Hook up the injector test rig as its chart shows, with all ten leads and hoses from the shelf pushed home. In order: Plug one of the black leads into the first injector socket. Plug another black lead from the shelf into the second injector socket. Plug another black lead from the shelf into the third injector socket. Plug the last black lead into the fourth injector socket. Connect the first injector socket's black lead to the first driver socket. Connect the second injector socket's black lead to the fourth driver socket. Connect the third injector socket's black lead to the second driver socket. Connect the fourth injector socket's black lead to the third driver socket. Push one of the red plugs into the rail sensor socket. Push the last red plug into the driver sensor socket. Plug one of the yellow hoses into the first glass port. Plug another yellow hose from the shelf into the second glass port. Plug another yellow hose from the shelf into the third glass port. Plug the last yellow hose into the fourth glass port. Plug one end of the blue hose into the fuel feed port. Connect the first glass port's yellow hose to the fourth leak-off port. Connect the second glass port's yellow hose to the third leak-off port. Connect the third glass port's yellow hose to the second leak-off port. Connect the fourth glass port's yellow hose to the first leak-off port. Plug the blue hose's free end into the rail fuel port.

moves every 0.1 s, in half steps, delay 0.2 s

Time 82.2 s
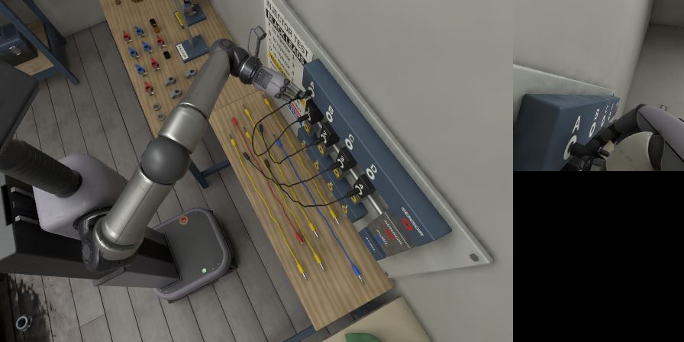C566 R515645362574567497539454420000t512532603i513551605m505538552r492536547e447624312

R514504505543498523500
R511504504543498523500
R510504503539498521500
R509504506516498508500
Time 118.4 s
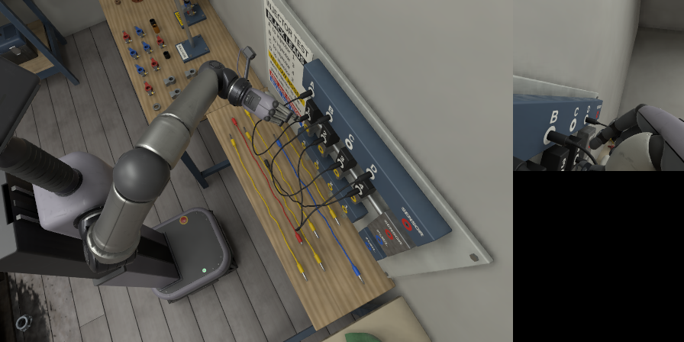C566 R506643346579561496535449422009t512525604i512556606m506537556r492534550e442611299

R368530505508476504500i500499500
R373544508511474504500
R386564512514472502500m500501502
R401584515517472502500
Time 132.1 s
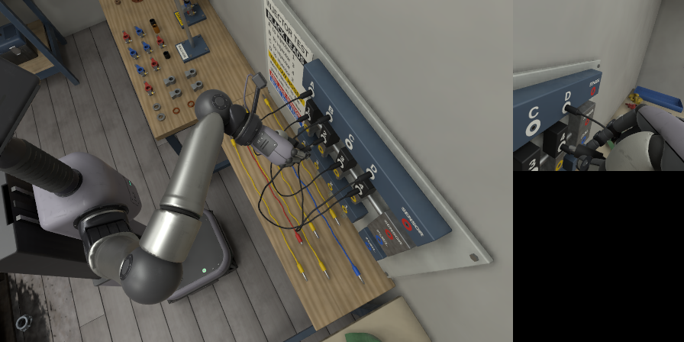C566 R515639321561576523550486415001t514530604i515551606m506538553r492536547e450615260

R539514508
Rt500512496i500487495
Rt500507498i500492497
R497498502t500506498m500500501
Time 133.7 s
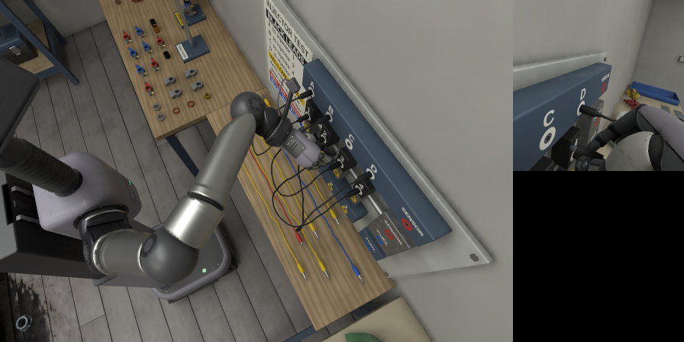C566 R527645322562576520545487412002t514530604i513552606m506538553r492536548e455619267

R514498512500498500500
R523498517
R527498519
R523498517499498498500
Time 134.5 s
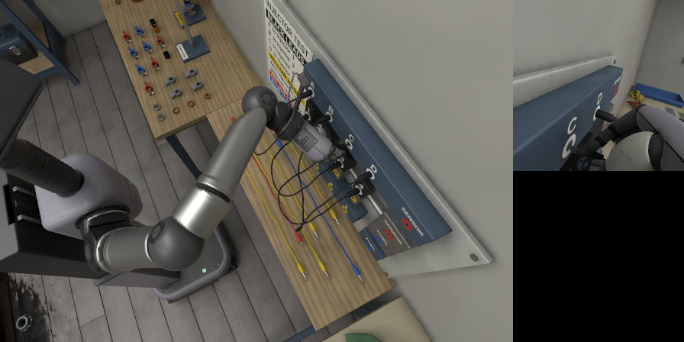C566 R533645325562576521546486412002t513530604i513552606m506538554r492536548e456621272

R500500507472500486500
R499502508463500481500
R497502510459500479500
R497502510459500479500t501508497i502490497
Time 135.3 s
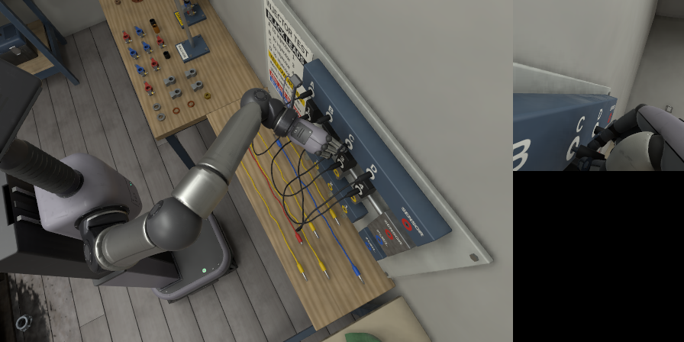C566 R534645326574567496541450423002t512530604i513551605m506538554r492536548e455620280

Rt502515494
hold
Rt502515495
hold
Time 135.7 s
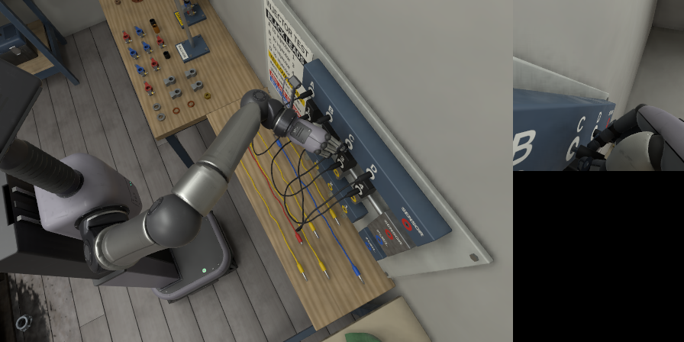C566 R534645326575566493540447425001t512531604i513551605m506538553r492536547e455619281

hold
R501500504510498503500t503523490i504476489
R502500503523498510500t504527487i505472486
R504498502535500516500i505472485
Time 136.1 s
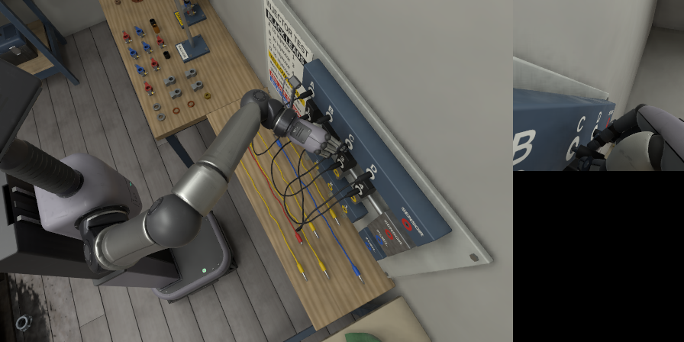C566 R534645326575566494540447425001t512531604i514551605m506538553r492536547e455619281

R506498501540500520500
R507500502541500521500
R507500502543498523500
R508500504543498523500
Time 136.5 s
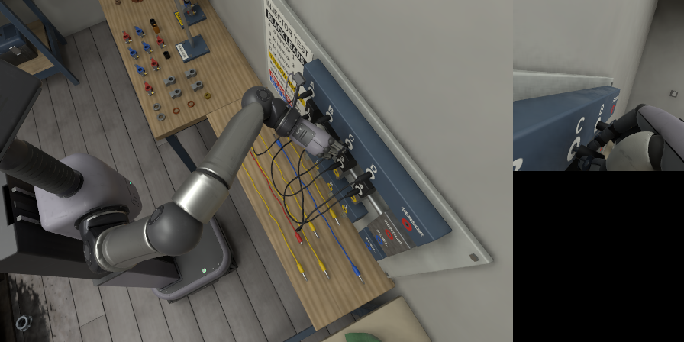C566 R534645326569572507543466417000t512531604i513551605m506538553r492536547e456620278

R508500504541500521500
R508502507533500517500
hold
R506502508
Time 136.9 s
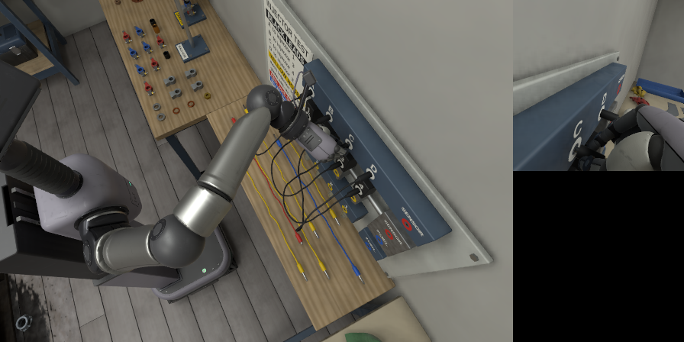C566 R534645326560576525546493411000t512531604i513551605m506538553r492536547e457622274

R504502509503498500500
hold
hold
R504502509499500498500
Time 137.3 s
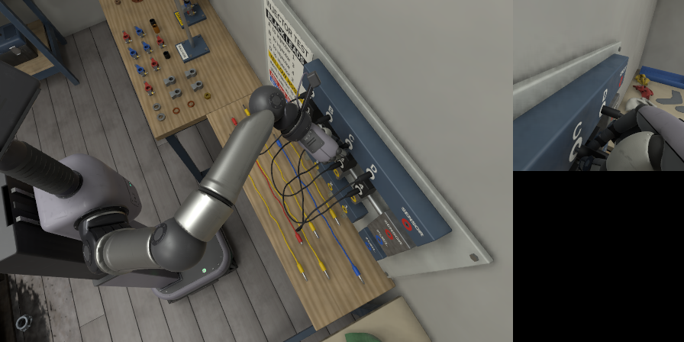C566 R534645326557576530546500411000t512531604i513551605m506538553r492536547e458623272

R504502512488500494500
R504502515473500488500t506527487
R504504515462498483500
R504504515459498479500
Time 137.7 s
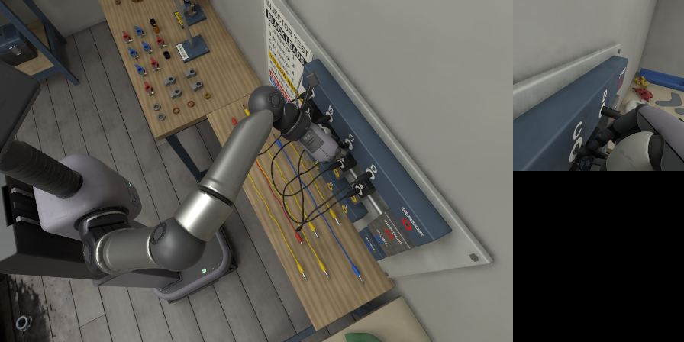C566 R535645326559576527546496411000t512531604i513551605m506538553r492536547e458622273

R504504515459498479500
R505506514459500479500
R505506514457500480500
R507506512461498482500
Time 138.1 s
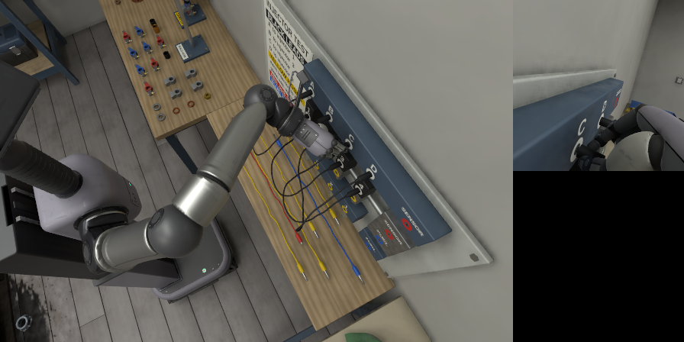C566 R535645326568573509544469416000t513531604i513551605m506538553r492536547e456621278

R507504510485498494500
R509502508513498508500
R509502506533500517500
R511502504540500520500
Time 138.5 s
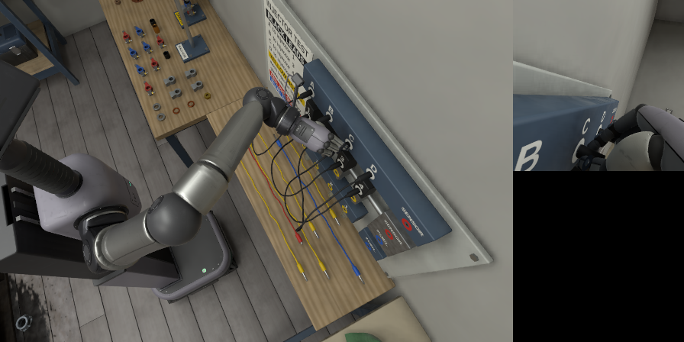C566 R535645327574567497541452422000t513531604i513551605m506538553r492536547e456620282

R511502504541500521500
R511502504543498520500
R511502504544498522500
R511504504541498521500
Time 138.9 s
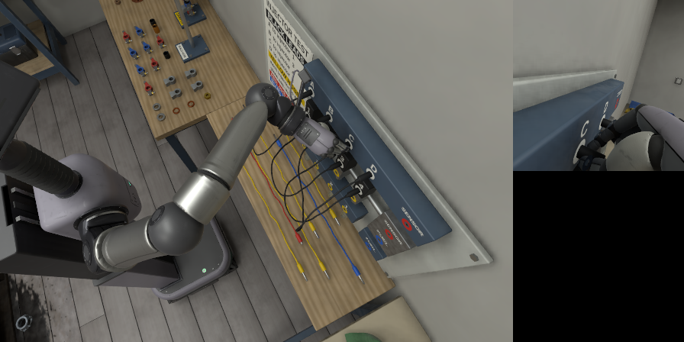C566 R535645327566574513544476414000t512531604i513551605m506538553r492536547e457621279

R510504507529498515500
hold
hold
hold
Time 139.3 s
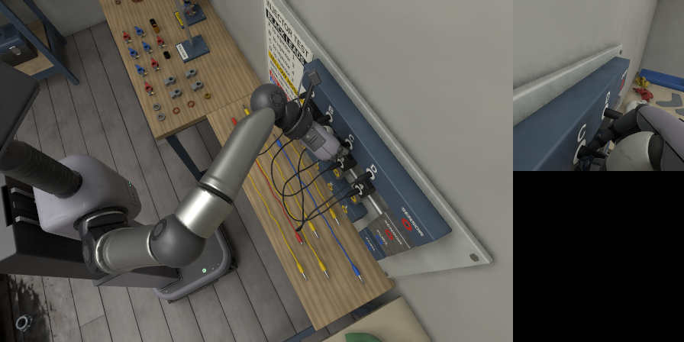C566 R535645327558576529546499411001t512531604i513551605m506538553r492536547e458622274

R503504508t505521491i504479491
R498502504t502508498i501492498
Rt500499500i500501500e502504493
R495498504t499498500i500502500
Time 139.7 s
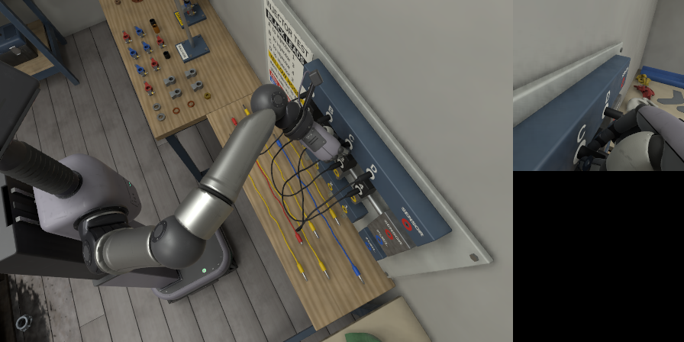C566 R535645327558576530546500411001t512531604i513551605m506538553r492536547e458623273

R487486500t500497500i500503500
R474470492498498501500t500497500
R456452491491492504500t500497500
R438442494482482506500t500496500m500499502r500499502
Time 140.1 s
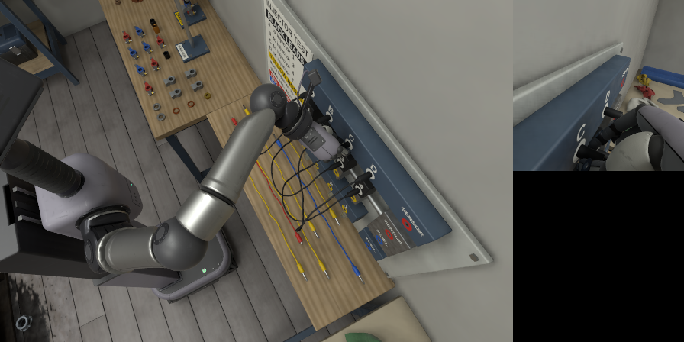C566 R535644327557576530547500412005t512528604i513555606m506538553r492536547e458623272

R430446503475474507500i500499500m500499505r500499504
R424460510470470507500t501498500m500498504r500498505
R417486513469470509500m500500506r500499505
R408506515468470511500r500499504
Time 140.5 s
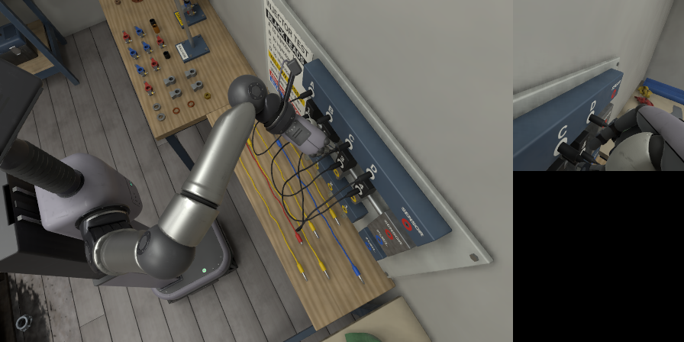C566 R525635326552581528556493418009t512524604i513555606m506537556r492535550e454618269

R399526516468470511500r500500503
R395536520468468511500m499500502
R394542523470468510500r500500501
R398546525468470511500
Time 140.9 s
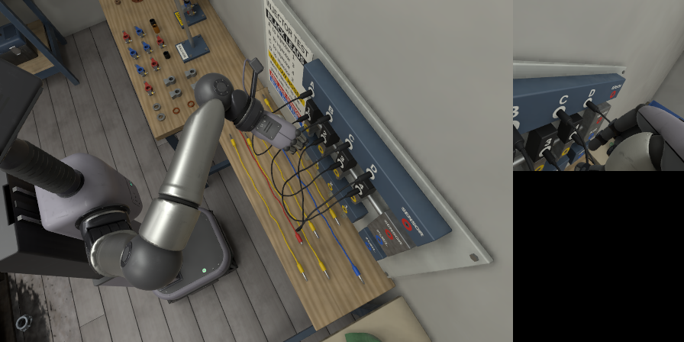C566 R508637328542588520571482432009t513524604i513554606m506537561r492534555e450615265

R405548527468470511500m500500501
R413550528468470511500
R422548526471470512500
R431546525473472511500e503498518
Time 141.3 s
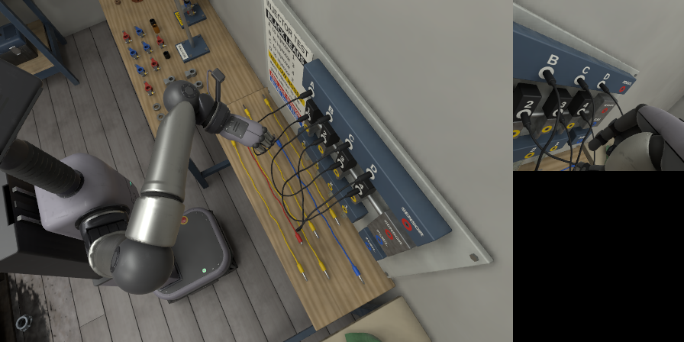C566 R491645331533594510583476451008t513524604i513554606m505536562r492534555e447613263

R445538520479478509500
R458526514486486505500
R476514508492492503500
R488506504
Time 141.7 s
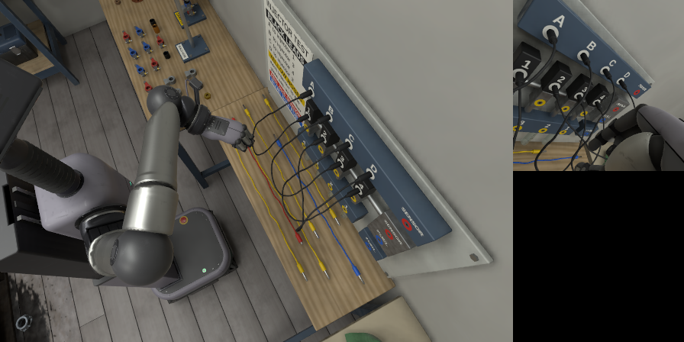C566 R480653335527596501591474468008t513524604i513554606m505536562r492534555e447612266

hold
hold
hold
hold
hold
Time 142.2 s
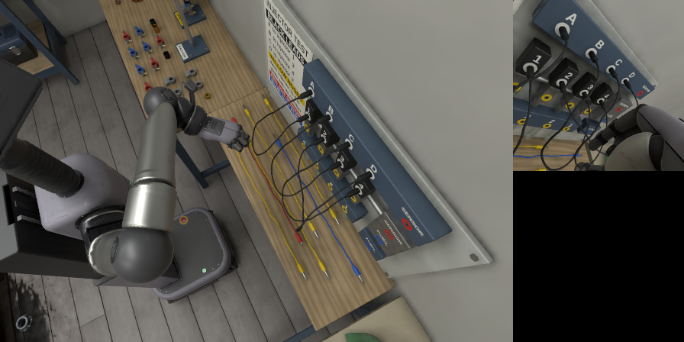C566 R477654335526596499592475471008t513524604i513554606m505536562r492534555e447612267

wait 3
B501497500
B503486500
B506471499
B509457499
B511448499
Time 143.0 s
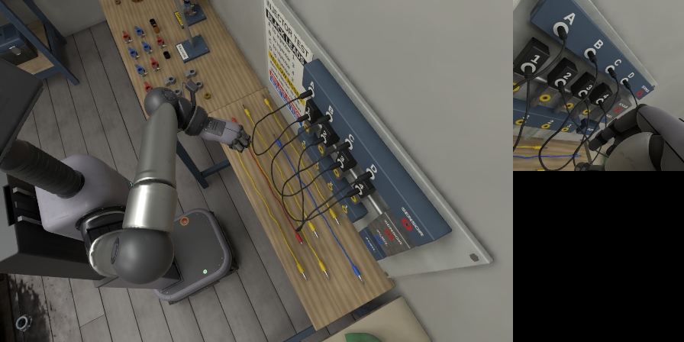C566 R479654334527596499592474471008t513524604i513554606m505536562r492534555e448612265

B512442499
B512442499
B511447499
R498498504 B509457499
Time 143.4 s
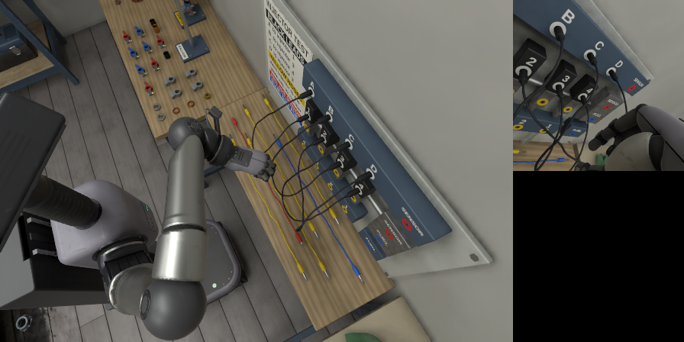C566 R494654314526596499592475470008t513524604i513554606m505536562r492534555e461612249

B506470499
B503485500
hold
hold
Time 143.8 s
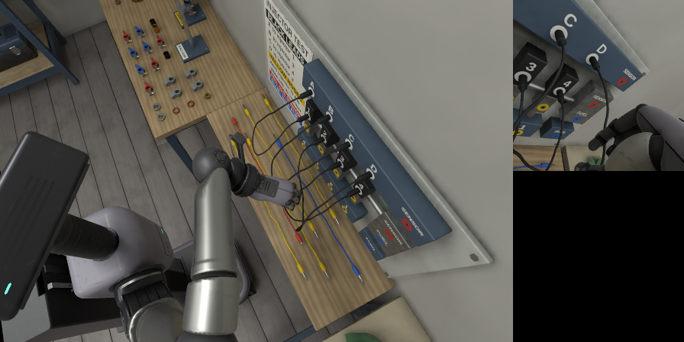C566 R506655300526597499592475470008t513524604i513554606m505536562r492534555e473612234

hold
hold
hold
hold
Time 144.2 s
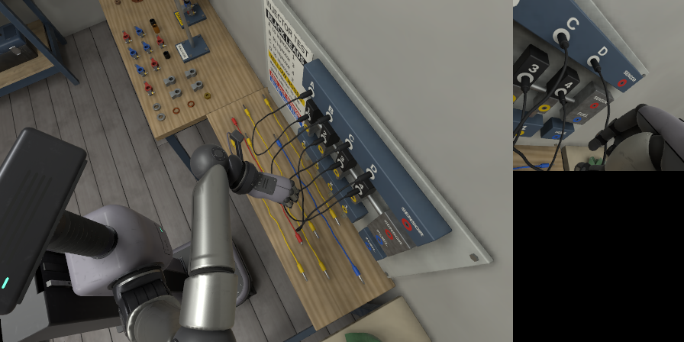C566 R504654302527596499592474470008t513524604i513554606m505536562r492534555e474612233

hold
R498516501
R499536496496496501500
R496566488487490502500
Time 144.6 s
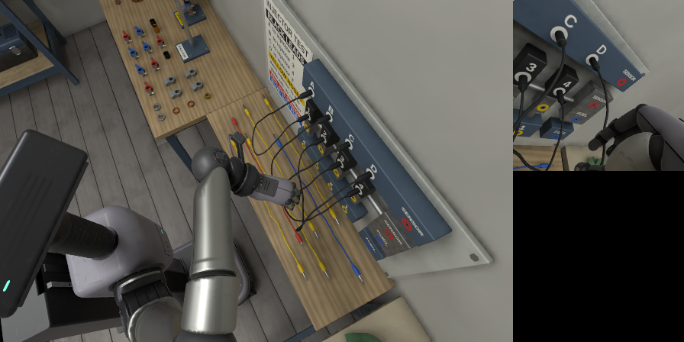C566 R505654301526596499592475470008t513524604i513554606m505536562r492534555e474612233

R491586482476482505500
R487600477470476507500
R485606476466474508500
R485610476466474508500
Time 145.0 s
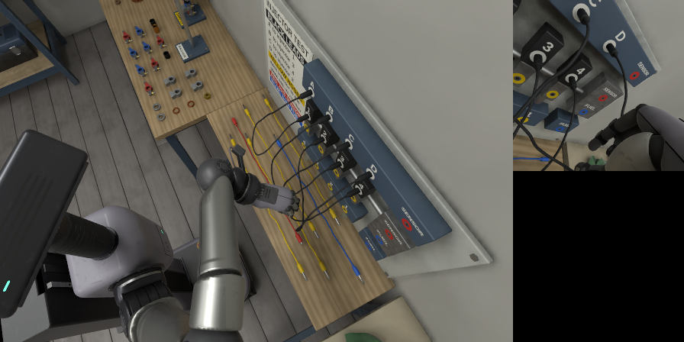C566 R504666298525597492594474479008t513524604i513554606m505536562r492534555e476614233

R486614478466474508500
R487616480466474508500
R489618483468474507500e534536545
R496620488466474505500e537542555
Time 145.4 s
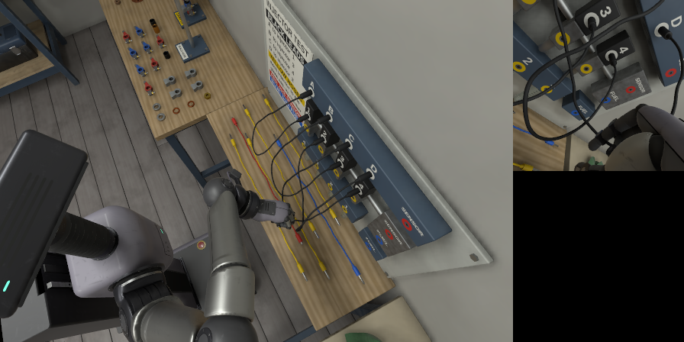C566 R502685294523595477597476499008t513524604i513554606m505536562r492534555e480618235

R501620494466474505500
R511614502465474507500
R517606509466474508500
R527594519466476508500
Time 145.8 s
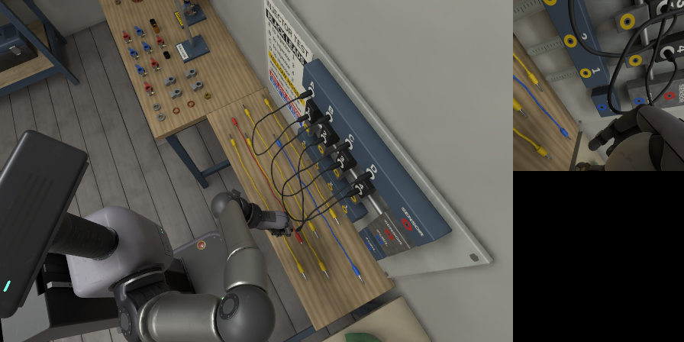C566 R502706291524589461596482519008t513524604i513554606m505536562r492534555e486624244

R533584527468476507500
R539574531468478507500
R537568529472478506500
R531556517479484506500
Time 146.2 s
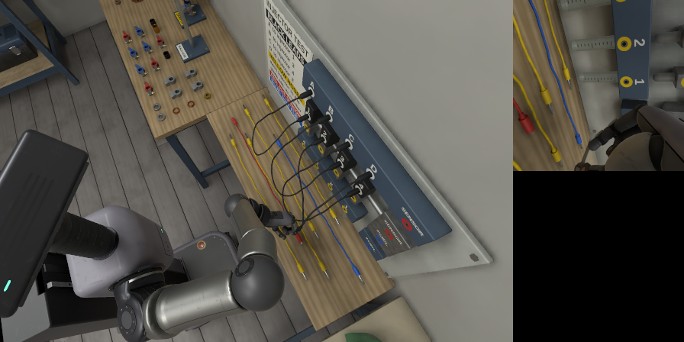C566 R507723294527581447593492535008t513524604i513554606m505536562r492534555e490633257

R522542503487490502500
R512522496
hold
hold
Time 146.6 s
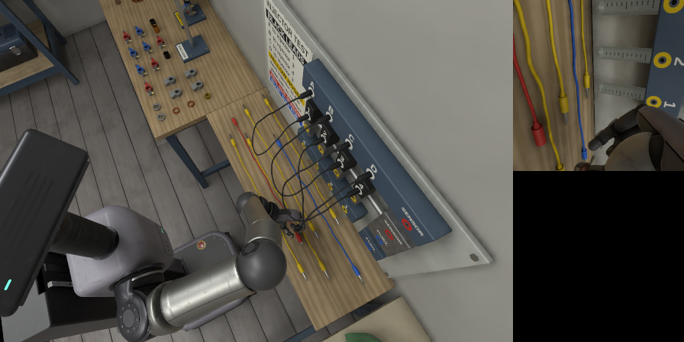C566 R512732296529574440590500544008t513524604i513554606m505536562r492534555e491640264

R498500501
hold
R498502501
R498510504e506512501
R499524508500498500500
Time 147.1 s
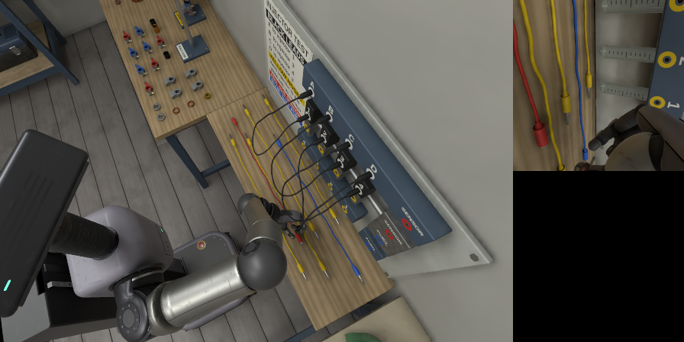C566 R513733296530574440590500544008t513524604i513554606m505536562r492534555e491641265

R501550512
R504570515
R506576508
R506570498
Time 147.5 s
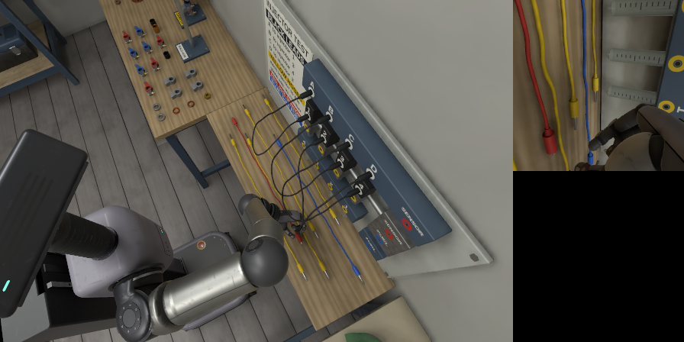C566 R513738297530574440589500545008t513524604i513554606m505536562r492534555e492644266

R506552491
R503534490
R501518494
Ri500501500
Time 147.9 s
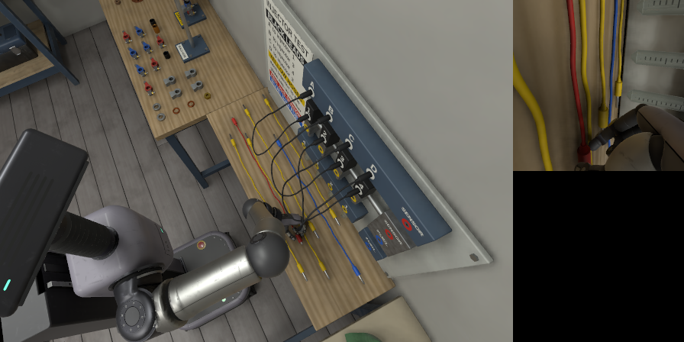C566 R514750297530574440589500545008t513524604i513554606m505536562r492534555e493654271

hold
R500508497500500503500
hold
Ri500501500
Rt501504500i500497500
Ri500496500
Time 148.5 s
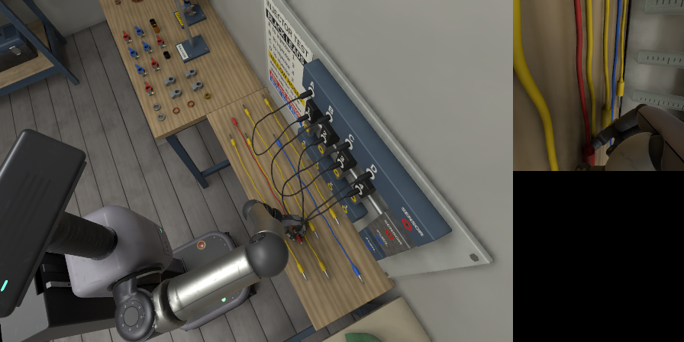C566 R514750297531574440589499545008t512524604i513554605m505536562r492534555e493655271

Rt501505500
Rt501505500i501495500
Rt501505500i501494500
Rt501500500i501497500
Rt501506498i501493497m500500499
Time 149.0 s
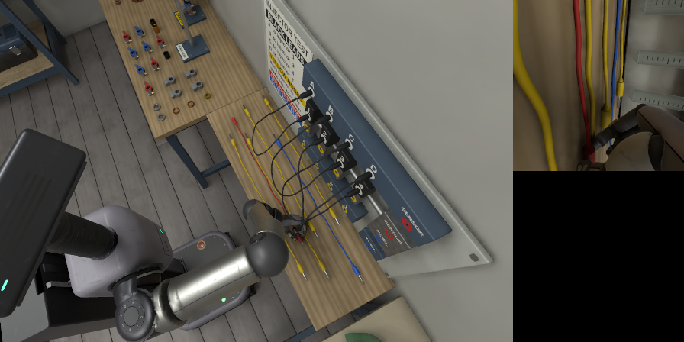C566 R515750297531574440589499545004t512528605i513553606m505536562r492534555e493655271

Rt502511496i502487495m500500497r500500498
R499506496t502516494i503483493
R496496495t502514495m500500497r500500497
R498484494500498503500m500500497
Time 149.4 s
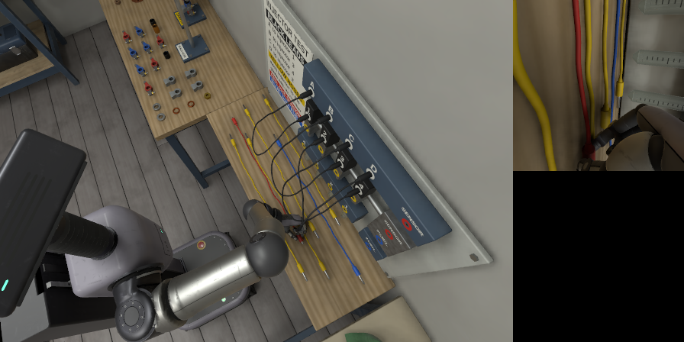C566 R515750297531574441589499545002t512530604i513552605m505537562r492534555e493655271

R504464485501492502500r500500498
R513446475502482499500t501511496i502486495m500500497r500500498e505446454
R521436459502472499500t501506498i502491497r500500498e505432431
R529434445500464497500t501505499i501492498m500500497r500500498e502426413
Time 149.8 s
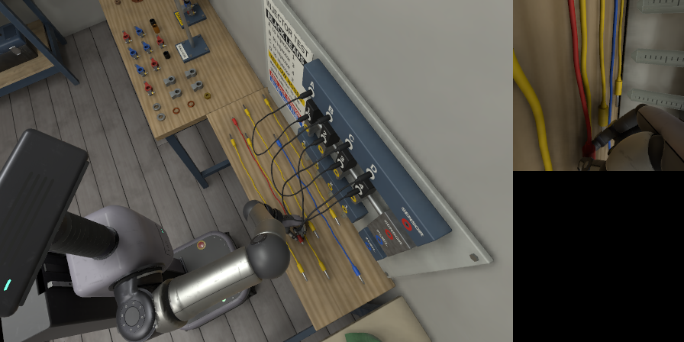C566 R515748296531575441589500547001t512530604i513551605m505537558r492534552e493652269

R532434440503458498500i501493498r500500498
R534436439503456498500m500501498r500501498
R535438443503456498500t501509497i501492497
R536442448502456499500t501511496i502490497m500501499
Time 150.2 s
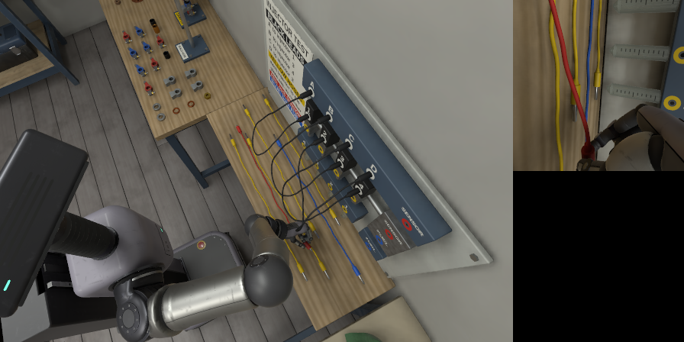C566 R520737288543575449578498563003t512528605i513551605m505537555r492534550e494640256

R538446454502456499500t501512496i502489497m500500499r500501499
R540448460500456500500t501513496i502487496
R540452467500456500500t501514495i502485494
R542452473500456500500t502515495r500501499
